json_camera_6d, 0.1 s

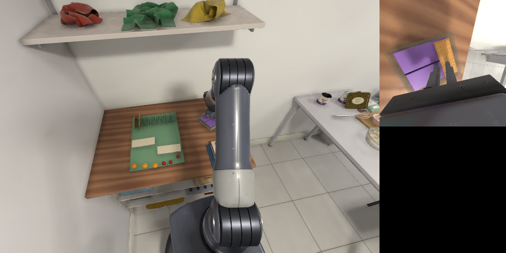R 163 -69 955, 25 31 92, 70 -72 5, 16. Base. Head -16 50. Camera 741, 0 -64 -77
{"arm": {"position": [0.163, -0.069, 0.955], "rotation": [-0.671, -0.627, 0.396, 0.697, -0.716, 0.046], "gripper": 0.016}, "base": [0.000, 0.000, 0.000], "head": [-0.271, 0.871]}

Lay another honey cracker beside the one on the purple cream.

{"arm": {"position": [0.161, -0.072, 0.950], "rotation": [-0.670, -0.628, 0.396, 0.697, -0.716, 0.046], "gripper": 0.016}, "base": [0.000, 0.000, 0.000], "head": [-0.270, 0.871]}
